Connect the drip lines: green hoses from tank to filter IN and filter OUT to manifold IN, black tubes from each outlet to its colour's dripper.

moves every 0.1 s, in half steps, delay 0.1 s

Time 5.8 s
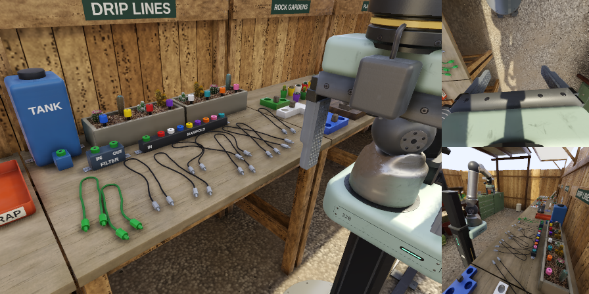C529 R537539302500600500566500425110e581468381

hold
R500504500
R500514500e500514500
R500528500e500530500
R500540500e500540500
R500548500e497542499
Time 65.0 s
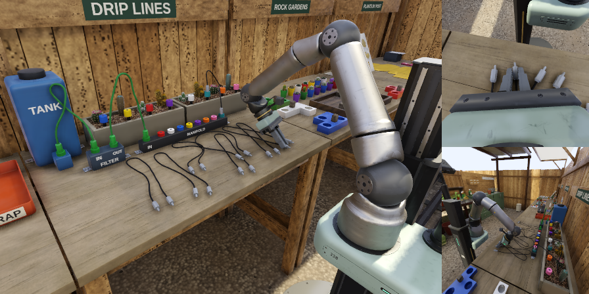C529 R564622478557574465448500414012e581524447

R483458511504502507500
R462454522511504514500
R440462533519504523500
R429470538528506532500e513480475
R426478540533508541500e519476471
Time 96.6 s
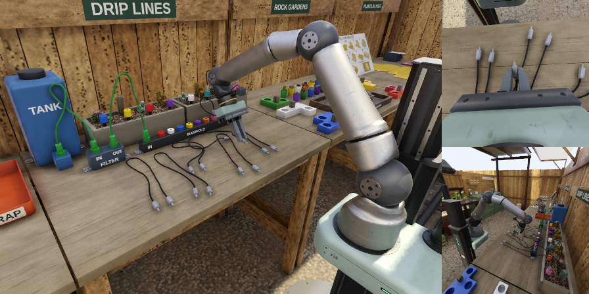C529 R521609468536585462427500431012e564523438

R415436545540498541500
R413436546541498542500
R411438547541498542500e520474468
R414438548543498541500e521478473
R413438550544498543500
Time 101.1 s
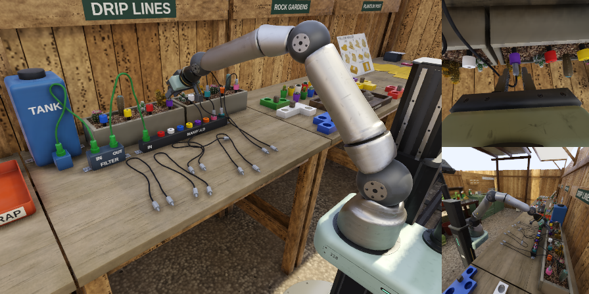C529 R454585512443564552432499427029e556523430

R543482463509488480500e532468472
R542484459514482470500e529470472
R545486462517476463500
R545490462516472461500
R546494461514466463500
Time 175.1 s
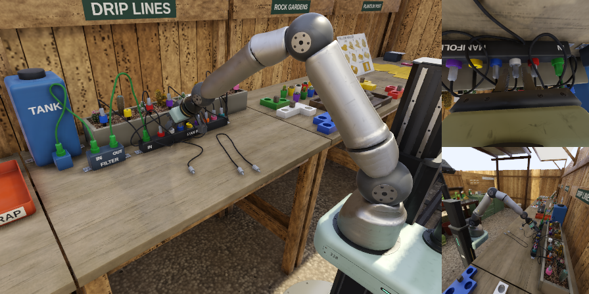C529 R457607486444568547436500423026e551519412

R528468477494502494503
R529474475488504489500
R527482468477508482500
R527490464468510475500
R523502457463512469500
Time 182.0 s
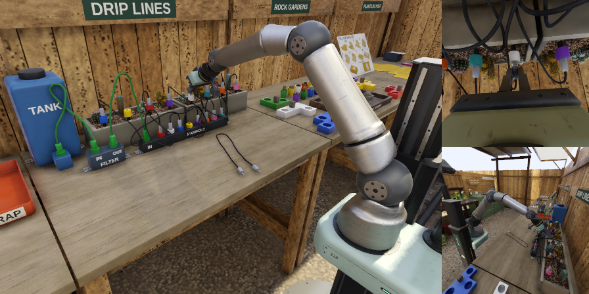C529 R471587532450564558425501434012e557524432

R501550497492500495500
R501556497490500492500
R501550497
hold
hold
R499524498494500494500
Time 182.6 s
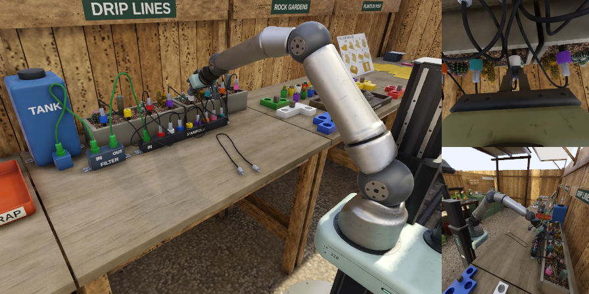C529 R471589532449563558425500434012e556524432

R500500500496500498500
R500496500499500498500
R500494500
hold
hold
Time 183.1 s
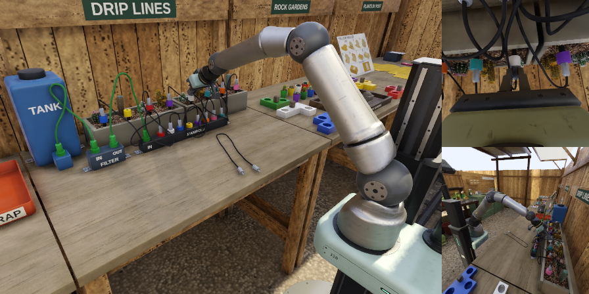C529 R471589532450564558425501434012e557524432

R499494498500500500514
hold
hold
hold
R507494493
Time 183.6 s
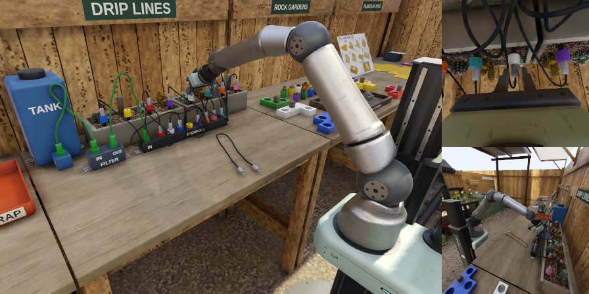C529 R471588532450564558425501434026e556524432

R521480477
R543468452496500498503
R563468427487502491500
R575474412476504485500
R579486405463504476500
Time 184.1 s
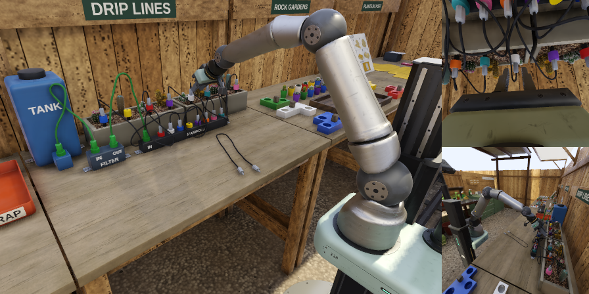C529 R480582522452568556424500435026e564515423

R580500402456506469503e538474466
R573516399452508466500
R568534398450508466500
R562546396450508466500
R559554399450508466500
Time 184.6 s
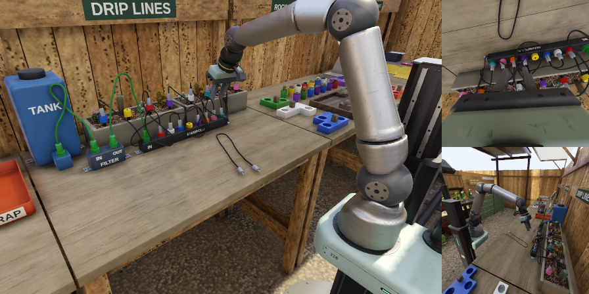C529 R500584495476594526420496440029e573508414

R557556400449506464500
R557558400449506464500
R558558397450508466500
R558556397452508466500
R554556399455506467500
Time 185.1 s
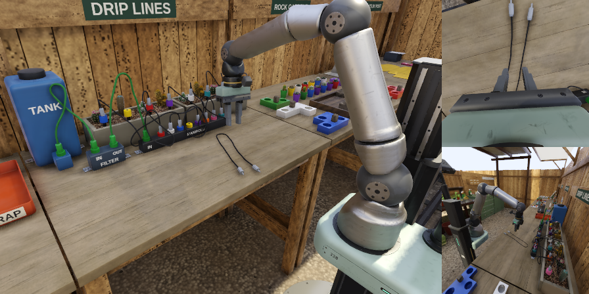C529 R516599467507598481415496448029e569510416

R548548412462504474500
R538538433474504481500e494508513
R525522458484502489500
R510510482
hold
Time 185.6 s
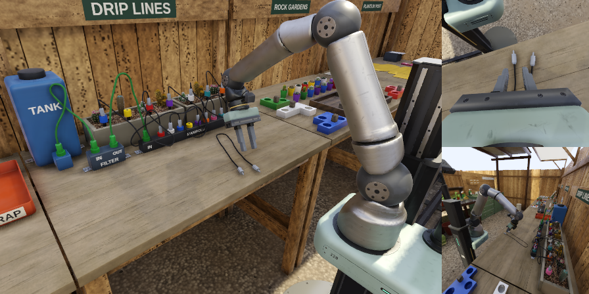C529 R528610447525585453412500452029e566512418

hold
hold
R510512486492500495500
R518526472486500492500
R521536465481500488500
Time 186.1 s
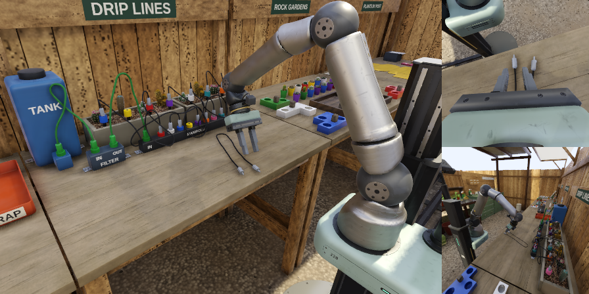C529 R529612444527582450412500452029e566513419

R520538468478500488500
R513538480485500491500
R508534490
R502520496
hold
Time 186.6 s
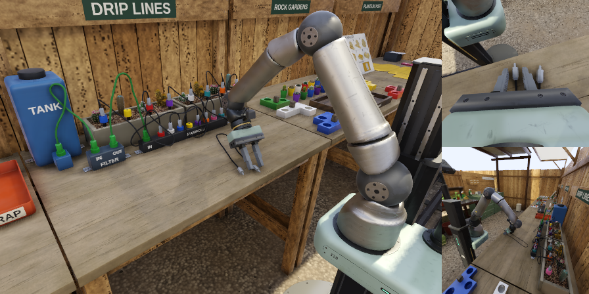C529 R533621438533573440412500452029e560518424

hold
R498500501500500500471
hold
hold
hold
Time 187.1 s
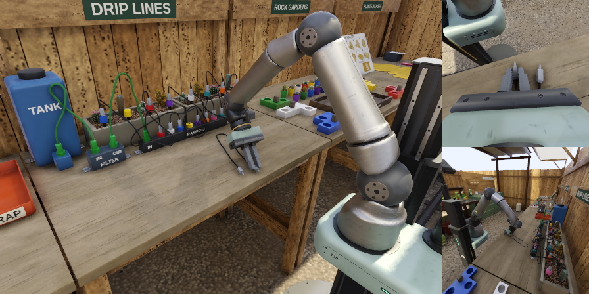C529 R533622438533573440412500452012e560518425

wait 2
R494478506501500502500
R486456516505500504500
R468454535514498510500
R450464551525496517500
R439472560535494525500
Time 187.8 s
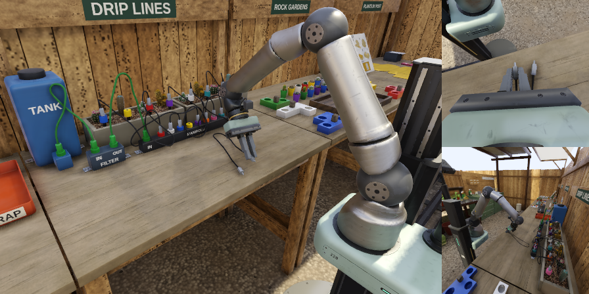C529 R528614444529579446413499451012e562516422

R437478564544492531500
R435480565546492535500
R435480565547492536500
R435482565549492535500
R435482565549492535500
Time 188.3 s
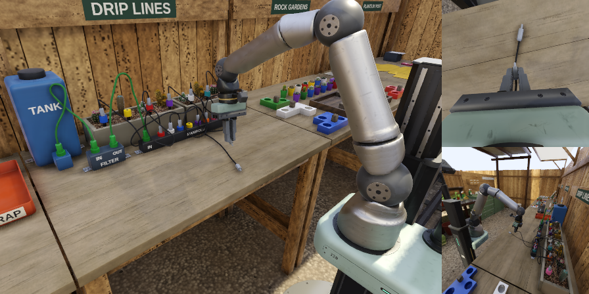C529 R510607462504599484418494443012e566511415

R436482567549492535500
R438482566549492535500
R437482564549492535500
R435482565549492535500
R436486567546492535500
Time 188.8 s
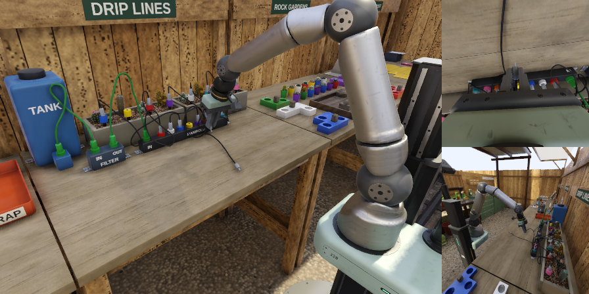C529 R492602480471592528424496435012e570508409

R435490565542492533500
R437500564533494526500
R440508562523496518500
R453514549513498509500
R468514532
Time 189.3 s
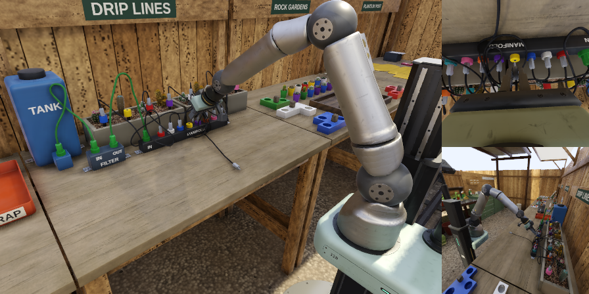C529 R475601497450570551429499430012e562512413

R486508516
R497504507
hold
hold
hold
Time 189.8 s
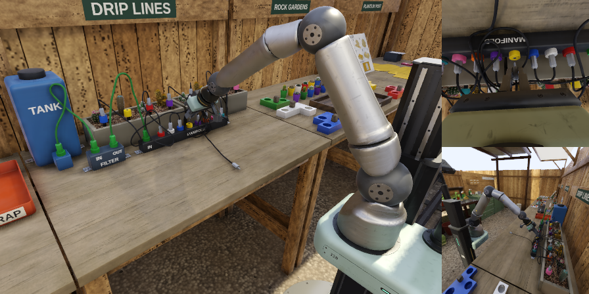C529 R472602500450570551429500430012e558515416

hold
R501502497
hold
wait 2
R498504501504500502500
R499510503505500504500
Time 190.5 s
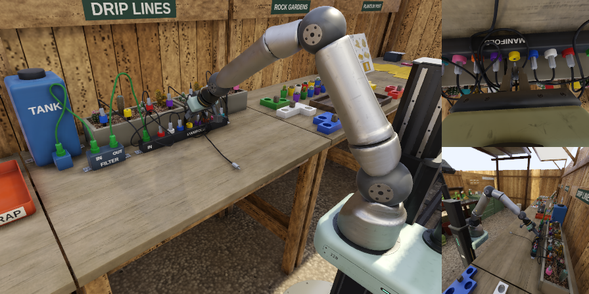C529 R472603500450570551429500430012e558515416

R498514501
R500516500
R500528500499500498500
R502538499498500497500
R502552499493500493500
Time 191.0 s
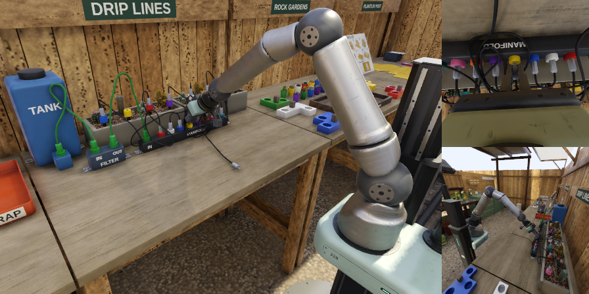C529 R472605500448567553429500430012e557516416

R500556500492500491500
R500544500492500491500
hold
hold
R500520500497500495500
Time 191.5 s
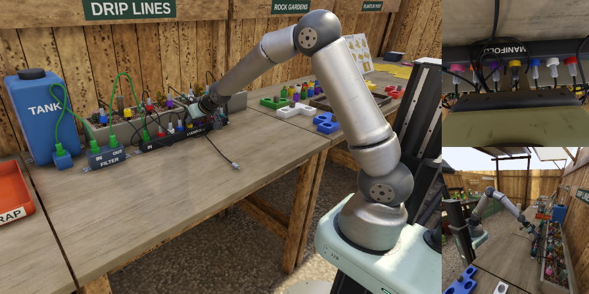C529 R472608500448567553429500430012e556517417

R498500501499500498500
R499496503
R499494503
hold
hold
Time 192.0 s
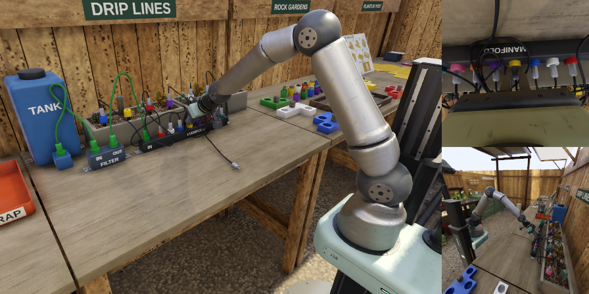C529 R472608500449569552429500430012e556517417

R498494501503500501514
hold
hold
hold
R507494493
R519478481
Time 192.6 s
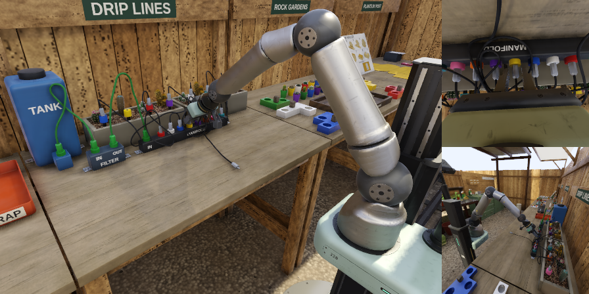C529 R472607500449568553429501430026e556517416

R530466469496502498500
R540466458490504495503
R545476452478508488500e546472475
R548492446468510480500e537480488
R549506443461514475500
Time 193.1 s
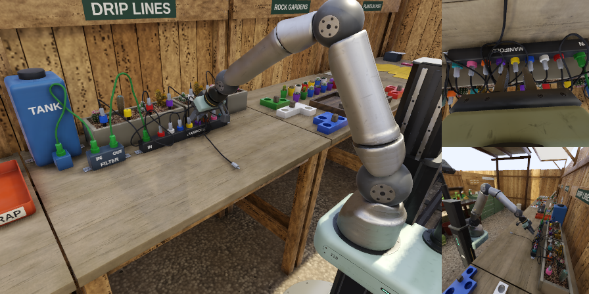C529 R481600490453574548426498432029e565510409

R548512441456514471500
R548514441453516471500
R548518441453516471500
R547518439453514471500
R548516441453516471500
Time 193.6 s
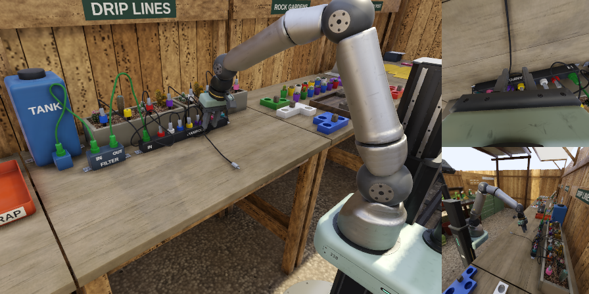C529 R494603474480596518417493445029e568509409

R548516441452516469500
R548518441450516470500
R548518441454514472500
R548516441458514475500
R544514443464512478500
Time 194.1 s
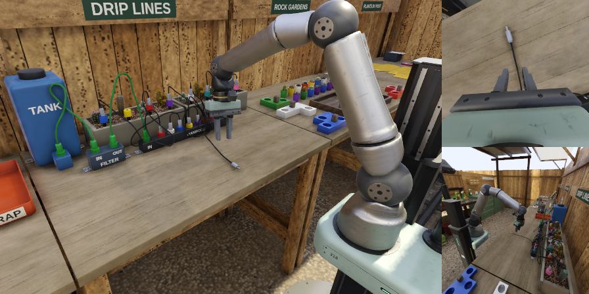C529 R507607458506597476408496461029e563513415

R538512452476508485500
R526508467487504491500
R512504485
hold
hold
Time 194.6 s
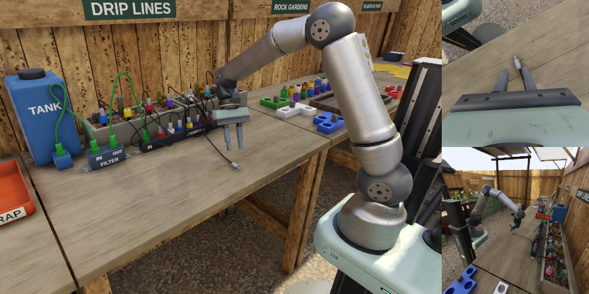C529 R516609447515589457406500467029e562513416

hold
hold
R500510493496494498500
R502522485491486496500
R502528480483474492500
R502528480479466490500e463532531
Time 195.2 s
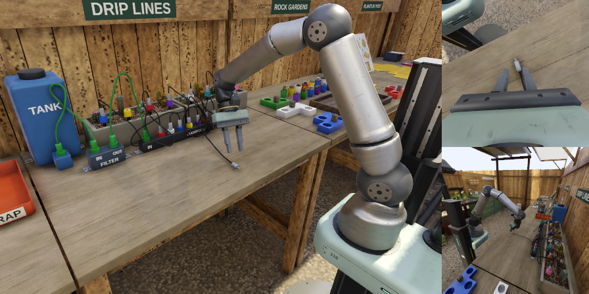C529 R516612446519587455407501462029e561515417

R502530485480470491500
R504530491486478492500
R500530493492488495500
R498528497497496499471
R502516499
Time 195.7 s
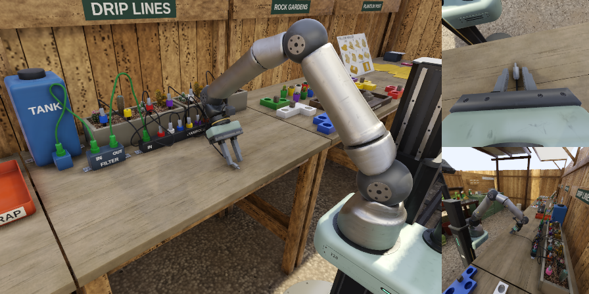C529 R516620442536578449419500442029e552522424

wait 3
R500502500
hold
hold
R497480502
R485456507504498502500
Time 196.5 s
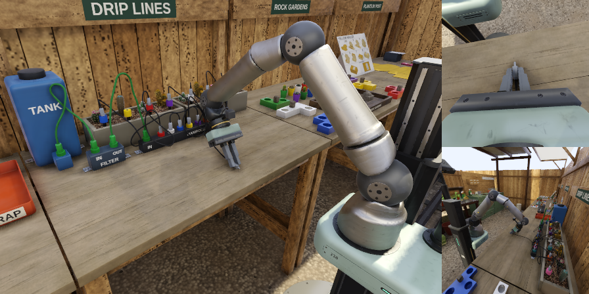C529 R516621442536578449419500442012e551523424

R459440517510496512500
R431436530517494520500
R415438538523490528500
R407442540530488536500
R405444541533488541500
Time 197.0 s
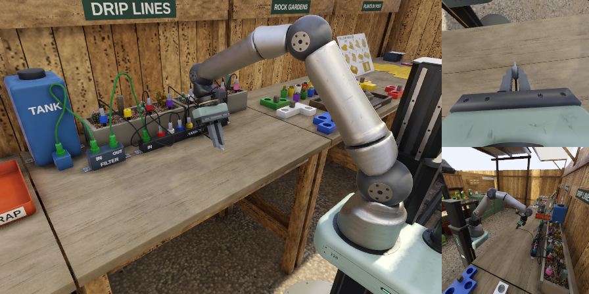C529 R500605449524590463423495436012e553520420

R405446541534486542500
R405448541534486542500
R404446540534486542500
R404446542533486541500
R404446542536488541500
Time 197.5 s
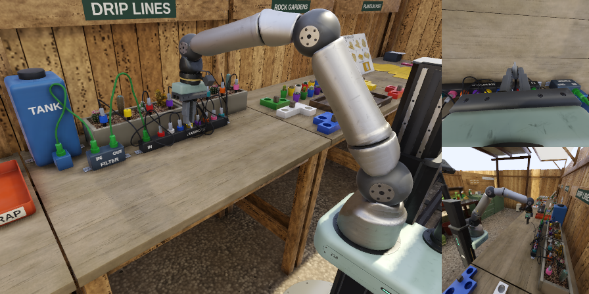C529 R474590460490599495436489424012e555517415

R402448543536488541500
R401448542534486542500
R399462546534486542500e494508509
R397476547534486542500
R394494549533486541500
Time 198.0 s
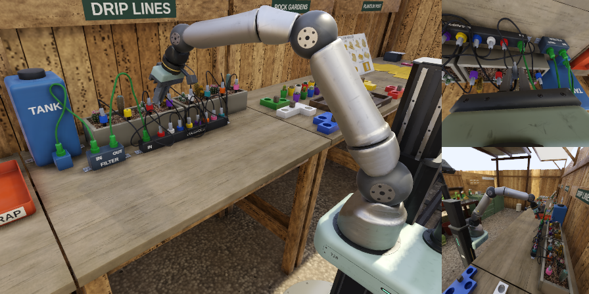C529 R447577472452585521449493414012e553517414

R395510548531488537500
R404524547523492528500
R415532542515494519500
R440530529
R466524517502500503500
